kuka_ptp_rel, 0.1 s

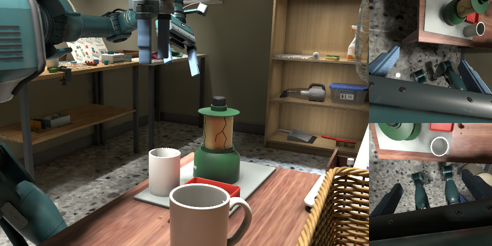R joints 113 21 -88 95 -68 98 -104, 415 -40 258, 0 0 -100, 0 -100 0, 110. L joints 73 79 -56 123 106 -74 23, 406 247 210, 29 -48 -83, -41 -85 34, 110. Torso joints 289. Camera 618 -770 318, -19 95 -24, 98 20 2

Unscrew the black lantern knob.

R: PTP_REL {A1 -0.07, A2 0.01, A3 -0.05, A4 0.10, A5 -0.07, A6 -0.09, A7 0.06}
L: PTP_REL {A1 2.90, A2 -1.80, A3 -2.90, A4 0.88, A5 -1.50, A6 0.65, A7 -0.28}
SET_torso({t1 0.9})
